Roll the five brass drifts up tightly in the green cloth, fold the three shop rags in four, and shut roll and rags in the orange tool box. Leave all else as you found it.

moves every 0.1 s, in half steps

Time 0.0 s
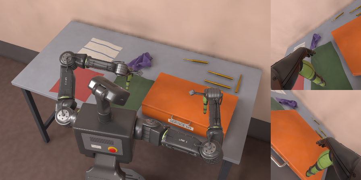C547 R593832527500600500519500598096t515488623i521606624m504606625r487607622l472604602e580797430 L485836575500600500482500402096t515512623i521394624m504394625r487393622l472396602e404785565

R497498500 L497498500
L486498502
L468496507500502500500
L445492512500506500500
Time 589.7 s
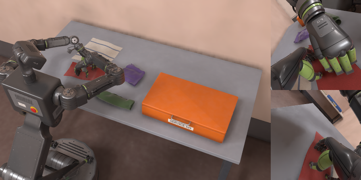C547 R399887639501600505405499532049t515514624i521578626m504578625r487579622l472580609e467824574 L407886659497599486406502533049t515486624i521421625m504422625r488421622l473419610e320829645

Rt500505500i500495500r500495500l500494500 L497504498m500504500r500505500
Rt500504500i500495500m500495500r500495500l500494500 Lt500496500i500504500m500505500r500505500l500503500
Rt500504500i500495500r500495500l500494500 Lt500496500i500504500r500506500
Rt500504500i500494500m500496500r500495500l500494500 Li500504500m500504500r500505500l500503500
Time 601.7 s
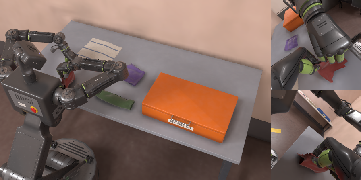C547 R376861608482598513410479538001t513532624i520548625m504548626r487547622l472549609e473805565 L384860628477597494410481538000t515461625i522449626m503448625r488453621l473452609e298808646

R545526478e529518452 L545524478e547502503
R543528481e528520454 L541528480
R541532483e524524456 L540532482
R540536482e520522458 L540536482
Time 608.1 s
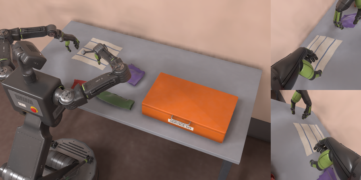C547 R432858648498600505487494599038t515520624i521573625m504573625r487574621l472576610e476800556 L381857678507600496420503441039t515480625i521427625m504427625r488427622l472424609e285806643

R511494574502528501500 L506496558504470501500
R511496579502530501500e461492563 L509496560504470501500
R511496581502530501500 L509496560503470500500
R512494584502530501500 L512496560504472498500
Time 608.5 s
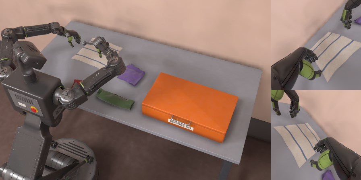C547 R434857665498600506509495599038t515520624i521573625m504573625r487574621l472576610e468799569 L383857692507600499435504424039t515480625i521427625m504427625r488427622l472424609e292805645

R509496585502530501500 L517496559506472499500
R506498578502526501500 L519496553504474501500e551496504
R507498566501522498500 L516496543503478500500e547496503
R506496551501516498500 L513496534503482500500
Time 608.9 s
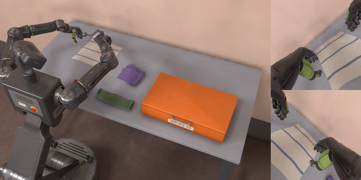C547 R436857682499600506527495596038t515520624i521573625m504573625r487574621l472576610e457801582 L387857704508600503450506414039t515480625i521427625m504427625r488427622l472424609e301805646

R502496536503512500500 L509498521503488500500
R500498517 L506498509503494500500
L502496501
hold
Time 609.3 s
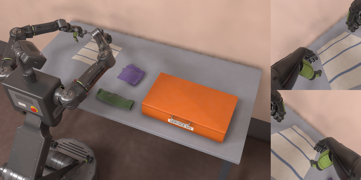C547 R436857686499600507531494595038t515520624i521573625m504573625r487574621l472576610e452802586 L388857706508600504453507412039t515480625i521427625m504427625r488427622l472424609e305805646

R501498496500500500500
R500498497
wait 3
R501496496 L501496496
R502496497
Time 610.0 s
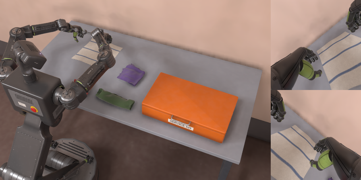C547 R436857685499600506531494595038t515520624i521573625m504573625r487574621l472576610e453802586 L388857706508600504453507412039t515480625i521427625m504427625r488427622l472424609e305805646

hold
hold
L501498498
hold
R501502498t500498500i500503500m500502500r500503500l500503500 L503502500t500502500i500498500m500498500r500497500l500497500
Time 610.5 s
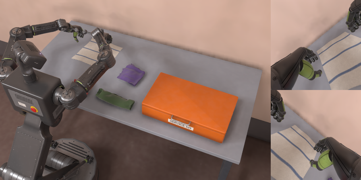C547 R437857685499600506531494595038t515520624i521573625m504573625r487574621l472576610e453802586 L388857706508600504453507412039t515480625i521427625m504427625r488427622l472424609e305805646

R506510499500502500500 L508510503
R510520502m500502500 L515520510499502502500i500498500m500498500l500498500
R514530505499504502500 L520530514497504500500
R517538504496506502500 L520536517497504500500
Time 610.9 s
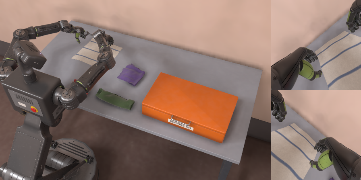C547 R439863687498600505533495594042t515518624i521576625m504576625r487576621l472578610e452805587 L392862709507600502452506413042t515482625i521424626m504424625r488424622l472422609e310808647

R515538506497506500500e485520514 L520538517499504502500
R512538504499504502500 L517538514499504502500
R510536502499504502500 L515540510497504500500
R510538502497506500500 L513538509500504500500
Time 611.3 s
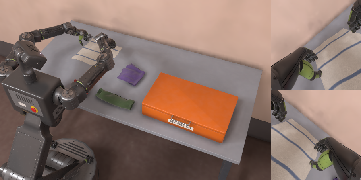C547 R442870688497600504536497593043t515518624i521576625m504576625r487576621l472578610e450810589 L395870712506600500449504414043t515482625i521424626m504424625r488424622l472422609e317815646

R506542502 L511540508500504500500
R503542502500504500500 L507540507499504502500
R502542501499504502500 L505542503
R500538500499504502500 L503538502500502500500
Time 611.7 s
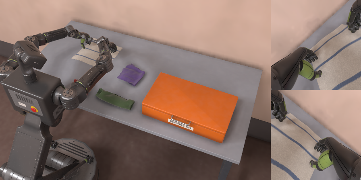C547 R443881689497600502539499592043t515518624i521576625m504576625r487576621l472578610e448816591 L397881714505600499447502415043t515482625i521424626m504424625r488424622l472422609e323821645

R501532498 L499534502
R501526498 L500526500
R500520497 L500520497500500500500e515510496
R498512496 L500512497
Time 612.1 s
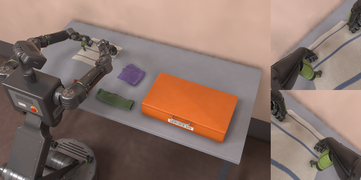C547 R443887689497600502540499592043t515518624i521576625m504576625r487576621l472578610e447820591 L397886715506600499446502416043t515482625i521424626m504424625r488424622l472422609e325825644

R500504497
hold
hold
hold
Rt500505500i500495500m500495500r500495500l500497500 L498506496t500494500i500505500m500505500r500505500l500504500
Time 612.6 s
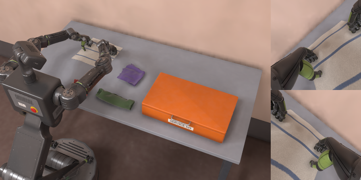C547 R443887689497600503540499592043t515518624i521576625m504575625r487576621l472578610e446820591 L397886715506600499446502416043t515482624i521424626m504424625r488424622l472422609e326825644

hold
R498502499i500495500 Li500505500m500505500r500505500l500505500
Rt500504500i500495500m500495500r500496500l500497500 Lt500495500i500506500m500505500r500505500l500505500
Rt500504500i500495500r500496500l500497500 Lt500495500m500505500r500505500l500505500
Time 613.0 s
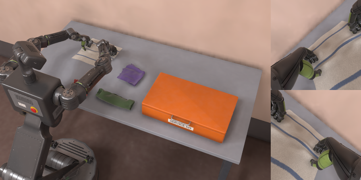C547 R443887689497600502540499592033t515522624i521570625m504570625r487571621l472575610e446821592 L397886715506600499446502416033t515478625i521431626m504430625r488430622l472427609e326825644

R500502497i500495500m500496500r500496500l500496500 Lt500495500i500506500m500505500r500505500l500505500
Rt500504500i500495500m500496500r500496500l500496500 Lt500494500i500506500m500505500r500505500l500505500
Rt500504500i500495500m500496500r500496500l500496500 Lt500494500i500506500m500505500r500505500l500505500
Rt500504500i500495500m500496500r500496500l500495500 Lt500494500i500506500m500505500r500505500l500506500
